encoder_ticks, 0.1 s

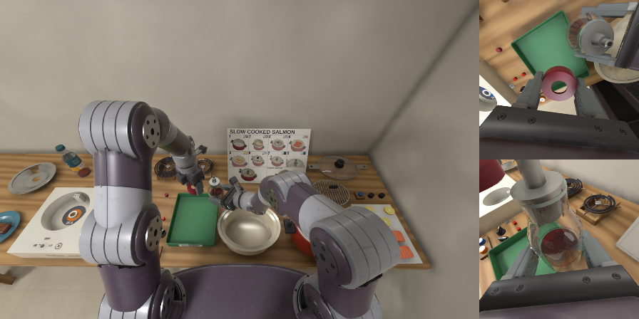R joints -22 22 82 58 137 49 14, 465 97 162, 48 75 -46, 84 -54 -1, 69. L joints -3 29 3 115 -1 33 144, 433 174 262, 1 1 -100, -63 -77 -1, 53. Torso joints 877. Base. Head 0 49. Camera 22 1 891, 66 0 -75, 0 -100 0
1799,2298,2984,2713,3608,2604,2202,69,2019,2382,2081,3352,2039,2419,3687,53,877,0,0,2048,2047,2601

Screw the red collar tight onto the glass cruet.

1799,2297,2984,2714,3608,2606,2202,59,1960,2355,2054,3332,2050,2500,3805,47,877,0,0,2048,2047,2601
